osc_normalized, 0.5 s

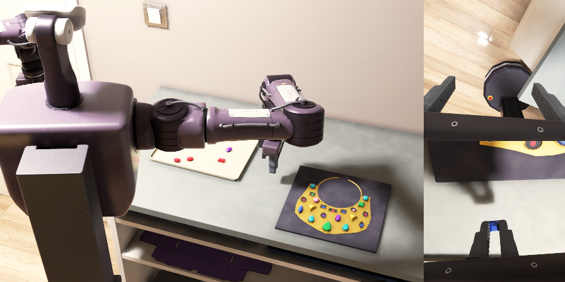R 347 -490 59, 0 0 -100, -95 30 0, 13. L 477 193 200, 0 0 -100, 0 -100 0, 110. Base. Camera -1090 -348 1320, 78 2 -63, 0 -100 -3

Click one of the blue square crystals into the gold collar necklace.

[-0.505, -0.550, -0.016, 0.000, 0.004, -0.052, 0.99, 0.000, 0.000, 0.000, 0.000, 0.000, 0.000, -1.00, 0.000, 0.000, 0.000]
